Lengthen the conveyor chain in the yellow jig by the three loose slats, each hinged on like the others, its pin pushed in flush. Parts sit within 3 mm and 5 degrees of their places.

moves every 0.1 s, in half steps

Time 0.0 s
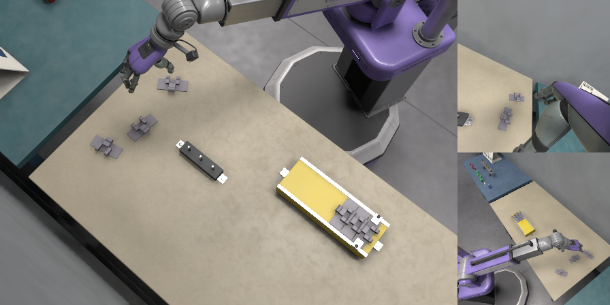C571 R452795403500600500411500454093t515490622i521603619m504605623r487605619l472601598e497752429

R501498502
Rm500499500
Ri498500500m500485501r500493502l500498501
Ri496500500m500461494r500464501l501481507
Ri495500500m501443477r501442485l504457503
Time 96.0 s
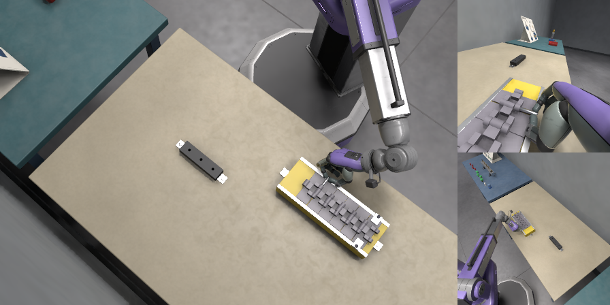C571 R571847350467587464426500567000t517537604i519556603m507534582r492530574l482532566e606799376

R491498491
R491498491
R488500490
R490500489
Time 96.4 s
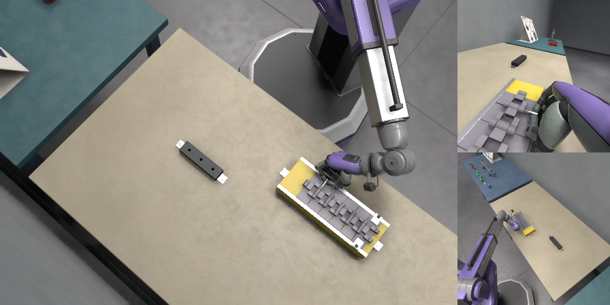C571 R570847348467587464426500568000t517538604i519556603m507534582r492530574l482532566e604799374

R492500493
hold
hold
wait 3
Ri500499499r500500499
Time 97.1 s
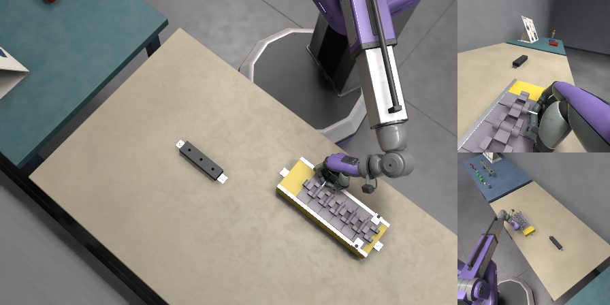C571 R569847347467587464426500568000t517538603i519556603m507534582r492530574l482532566e604799373

Ri500501500r500501500
Rt500499500r499500500
Rr500499500
Rt500498500i500501500r500499500
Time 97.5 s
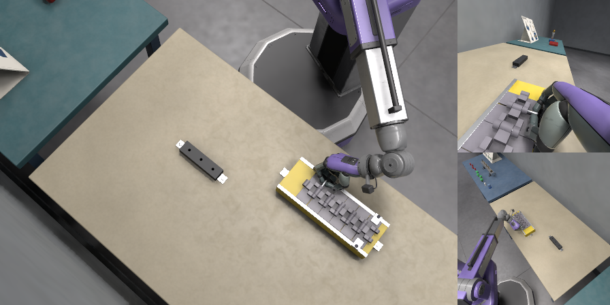C571 R569847347467587464426500568000t517537603i519557604m507534582r491530574l482532566e604799373

Rt500498501
Rt500494502i499504501r500500499
Rt500493502
Rt500493502
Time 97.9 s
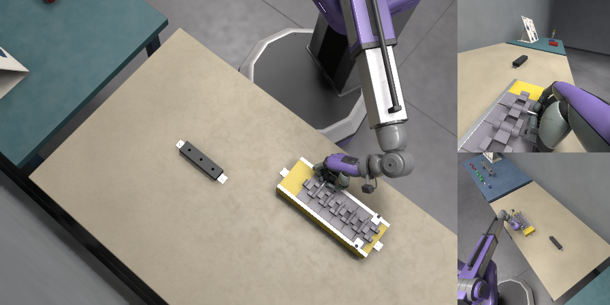C571 R569847347467587464426500568000t518533604i519560604m507534582r492530574l482531566e604799373

R498500501t500496500
Rt499497500
hold
Rt499500499
hold
Rt499501499i500502500
Rt500502501i500502501
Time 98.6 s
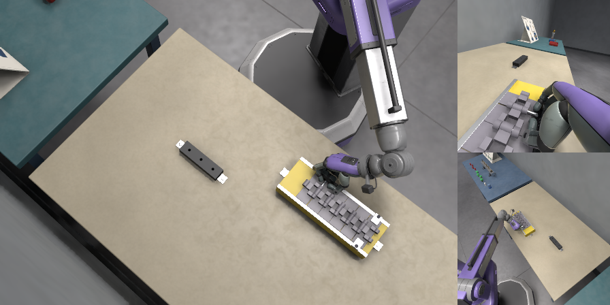C571 R569847347467587464426500568002t517530602i519561604m507534582r492530574l482531566e604799373

R504498507500504500500t500502500
R507498514501508502500t500502500
R509498518499512503500t500501500i499501501
R509498518498512501500t500502501
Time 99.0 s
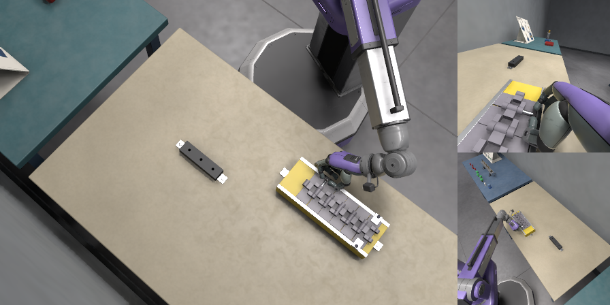C571 R570847349464587466430499572001t517532603i518562605m507534582r492530574l482531566e605799373

R504498518
R498498519500506500500i500501500m500501501r500500501l500500501
R492498515m500501503r500501502l500501502
R487498509r500501503
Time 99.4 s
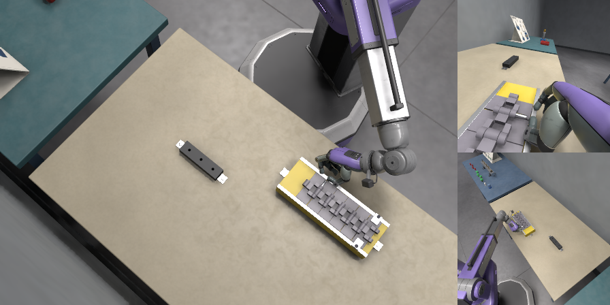C571 R570847352463587467433500574000t517534604i518563605m507535583r492531576l482532567e605799374

R485500501t500499500m500501503l500501502
R486500494m499501503l500500502
R488498488i500499499l500500503
R488498488l500500501
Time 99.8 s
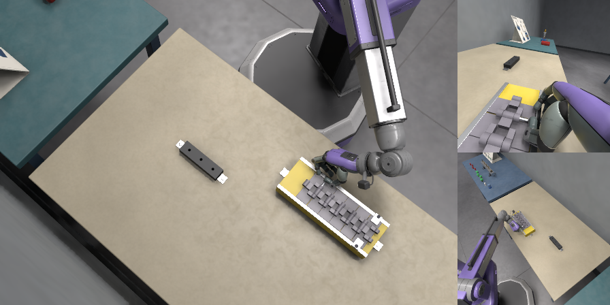C571 R567847351463587467433499574001t517533604i518563605m506536586r492531578l482532570e603799373

R488500488l500500501
R488498488
R490498489
R494498492
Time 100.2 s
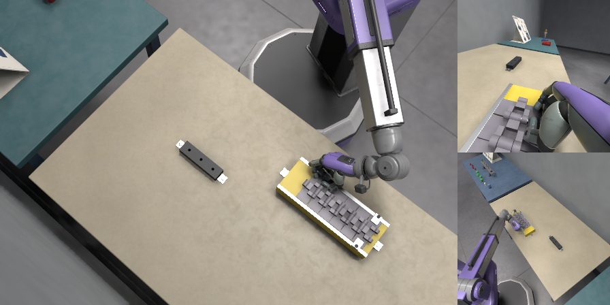C571 R565847348463587467433499574001t517533604i518563604m506536587r492531578l482532570e601799371

R496498497
Rt501500500
hold
hold
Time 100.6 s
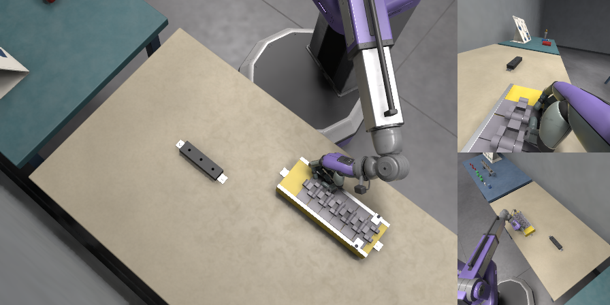C571 R565847348463587467433499574001t517533604i518563604m506536587r492531578l482532570e601799371

hold
R504484509t501496501i499504501
R512466519t501491502i499507501
R519438524t500488501i499510501
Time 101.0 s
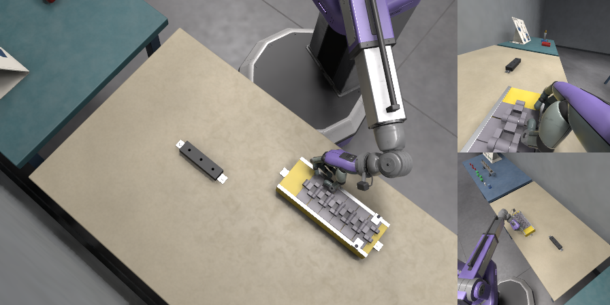C571 R567842350463587467433500574010t518527605i518568605m506536587r492531578l482532570e602796372

R519416524t499490501i499511500
R513398518t498491502i498511501
R507398514t498491504i498510505
R504416509
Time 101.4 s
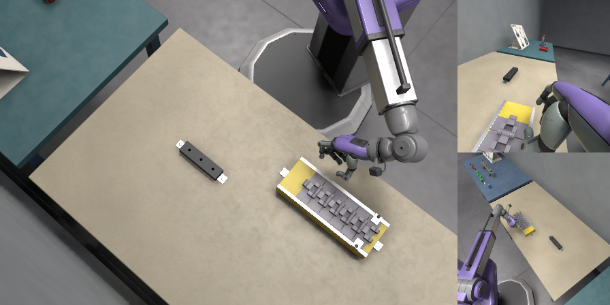C571 R570823353463587467433500574029t516515608i515581609m506536587r492531578l482532570e604781376

R503442505
hold
R498496501
R498506501
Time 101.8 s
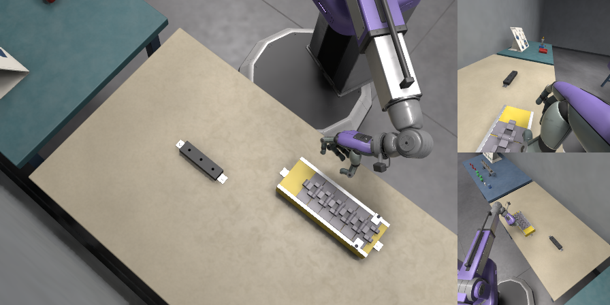C571 R570819354463587467433500574032t516513609i515583610m506536587r492531578l482532570e605775377

hold
R499500503
hold
hold
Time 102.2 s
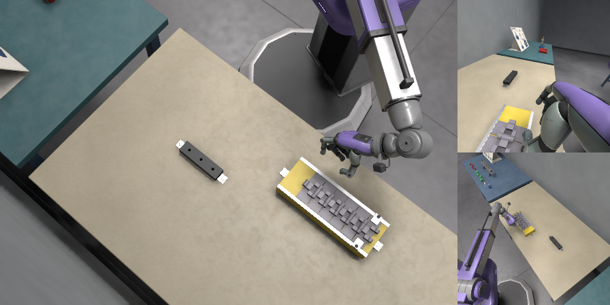C571 R570819354463587467433500574032t516513609i515583610m506536587r492531578l482532570e605776377

hold
hold
hold
hold
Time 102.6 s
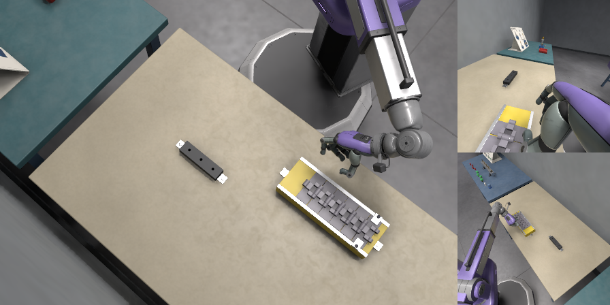C571 R570819354463587467433499574032t516513609i515583610m506536587r492531578l482532570e605776377

done
